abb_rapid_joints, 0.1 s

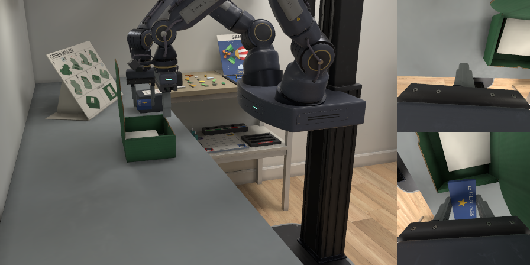R joints 4 51 19 87 -43 56 -43, 528 -133 120, 0 0 -100, 99 -17 0, 51. L joints -8 39 -9 89 -18 55 8, 520 209 178, 0 0 -100, -7 -100 0, 0. Torso joints 573. Base. Camera 776 1383 530, -27 -91 -33, -96 29 -2
T_ROB_R: MoveAbsJ [3.7,50.6,18.8,87.4,-42.9,55.7,-42.6], vmax, fine, tool0;
T_ROB_R: g_MoveTo 51.0;
T_ROB_L: MoveAbsJ [-8.4,38.6,-8.7,88.9,-18.1,54.7,8.2], vmax, fine, tool0;
T_ROB_L: g_MoveTo 0.0;
Set_torso [572.8];
Set_base [0.0,0.0,0.0];

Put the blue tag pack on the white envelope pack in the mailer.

T_ROB_R: MoveAbsJ [-2.4,55.3,19.3,82.4,-42.9,57.9,-40.9], vmax, fine, tool0;
T_ROB_R: g_MoveTo 49.4;
T_ROB_L: g_MoveTo 1.7;
